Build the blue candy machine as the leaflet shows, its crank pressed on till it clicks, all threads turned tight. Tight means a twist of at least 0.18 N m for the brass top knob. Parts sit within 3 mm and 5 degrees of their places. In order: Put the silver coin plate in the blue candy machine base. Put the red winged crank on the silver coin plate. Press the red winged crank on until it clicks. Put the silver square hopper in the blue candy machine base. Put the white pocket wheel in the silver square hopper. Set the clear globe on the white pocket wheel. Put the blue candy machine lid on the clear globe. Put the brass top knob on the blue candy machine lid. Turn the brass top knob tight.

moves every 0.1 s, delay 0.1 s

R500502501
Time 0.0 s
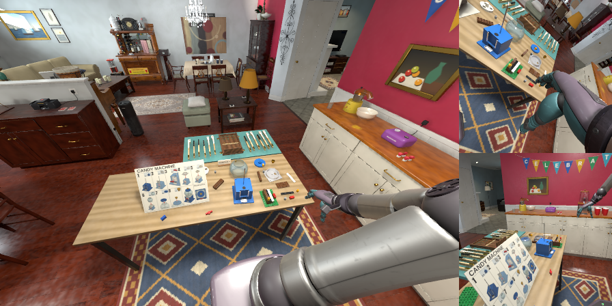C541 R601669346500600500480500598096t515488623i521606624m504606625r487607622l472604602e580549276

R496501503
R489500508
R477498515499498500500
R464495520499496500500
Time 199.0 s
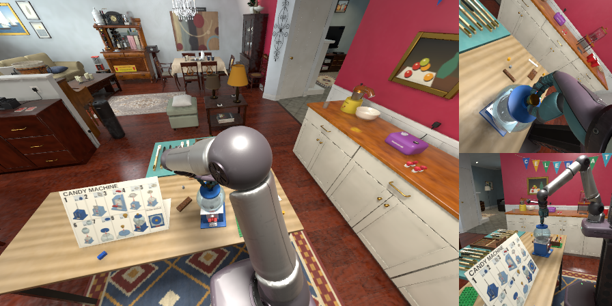C541 R477643360500600500591500541024t515527624i524566625m506566624r490543556l478542551e505544296

R501501499500434501500i500503500
R501500499501426501500i500501500
R501499498501430500500i500498500m500499500
R501499498501440500500t499500500i500498500m500499500
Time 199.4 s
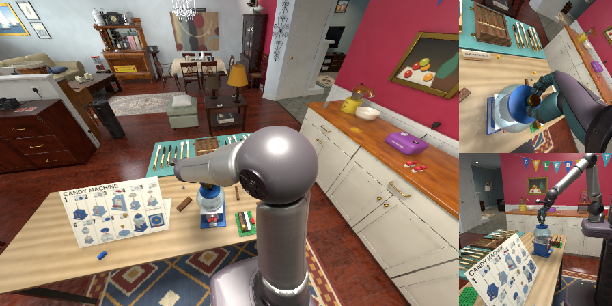C541 R476644360500600499540501592029t516525624i524569625m506569624r490543556l478542551e516538287

R501500498501451501500
R501500498501457501500t499498500r500500501l500500501
R501500499501463501500
R501500499501468501500t500499500
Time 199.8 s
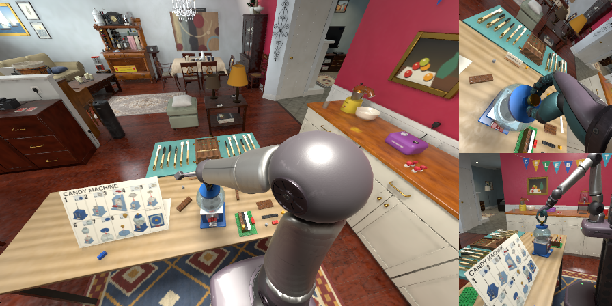C541 R476644359501600499483501598029t515524624i524568625m506568624r490543556l478542551e525535280

R501500500501472501500
R502500500501474500500
R502501500501474500500
R501501500500474500500
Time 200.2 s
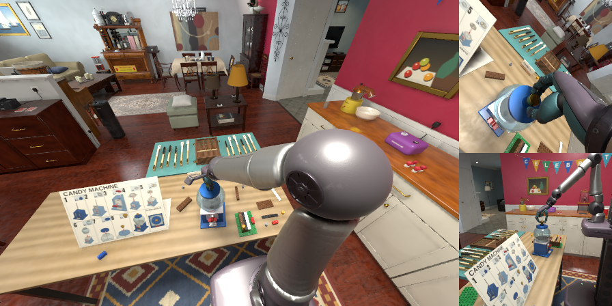C541 R477643360501600500452501587029t515524624i524567625m506568624r490543557l478542552e529535281

R501501500500472501500
R500500499500468501500
R500500500500465501500
R500499500501463501500e544516532
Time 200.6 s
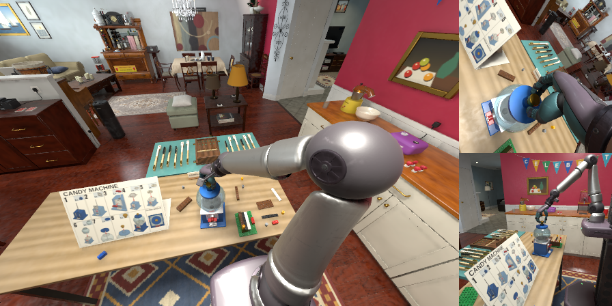C541 R476644359501600499422501563029t515524624i524567625m506568624r490543557l478542552e543538291

R501499500500456501500
R501499499500443501500i500501500m500501500r500499502l501498502e546533551
R501500500500432501500i500502500l500499503
R502501500500426501500m500501501r500498506l501498505
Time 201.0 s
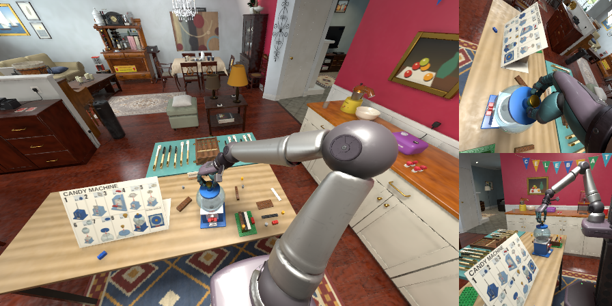C541 R476643359501600500402501517030t515524624i524568625m506568624r490542558l478541553e554544302

R502502500500431501500t500510501i500497501m500495501r500499508l501499506
R502502500500442500500t500502500i500500501m500500501l501499505
R501502499500459500500t501512497i499495499m500496498r500500501l500500501
Rt501522492i499491497m500492496r500500497l500500498
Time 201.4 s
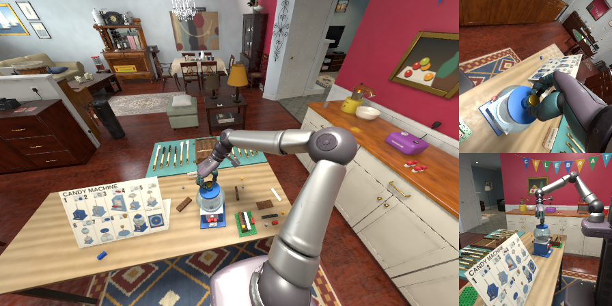C541 R476643359499600500417499445026t516526625i524567626m506567626r490540566l479539559e561560323

R500502498500491499500t502530488i498486495m500486494
R500501498m500488495r500500497l501501497
R500501498500499499500t502530488i498484495m499486495r500500497
Rl501501498
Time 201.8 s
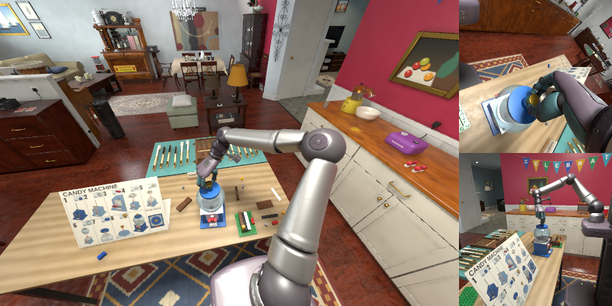C541 R477643360500600500425500434021t517529624i523566625m506566624r490540562l479540556e560564328

Rr500500497l500500498
R500501498500502500500l500500498
R500501498500513500500
R500501498500527500500t501531487r500501498l500501498
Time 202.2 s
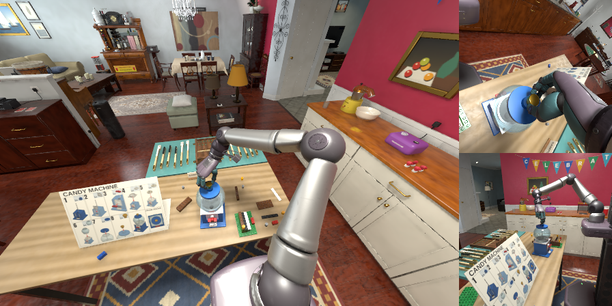C541 R477643360500600500424500435021t517529624i523565625m505564624r490540559l479540553e559564328

R499501498500546499500
R499501499500561500500
R499501499500571500500t504531487i498486495r499501499l500501499
R499502499501574500500
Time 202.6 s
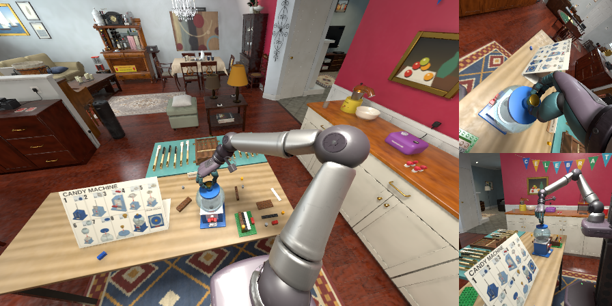C541 R476643359500600499402500482021t514529624i523564625m505565624r490541557l478541552e561556317

R500502500501565500500
R500502500501554500500t506532487r500501499
R501502501501546500500
R501502501501540500500t509532487i499488496m500485494
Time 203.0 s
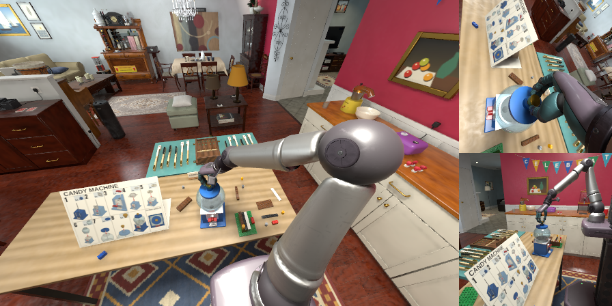C541 R476643360500600499415501552021t511529624i523563624m505566625r490542556l478542551e549541297

R501501501501530500500
R501501501501519500500t511531487i498488496r500501500e480495480
R502501501500512500500
R502501501500510500500
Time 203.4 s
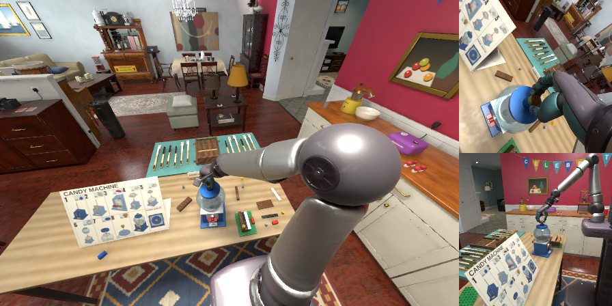C541 R476643360500600500436500577020t510529623i524563624m506566625r490543556l478542551e536536286

R501501500500499500500t512532487
hold
hold
Rt512532487
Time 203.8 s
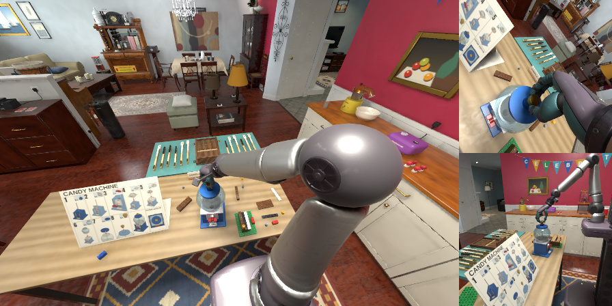C541 R476643359500600500436500577021t512529624i524563624m506566625r490543556l478542551e535536285

hold
hold
Rt513532487
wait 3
Rt512528489i498489496m500487495
Rt505512497i499495499m500494498
Rt500499500i500501500m500501500
Rt500497500i500503500m499503500
Rt500496500i500505500m500504500
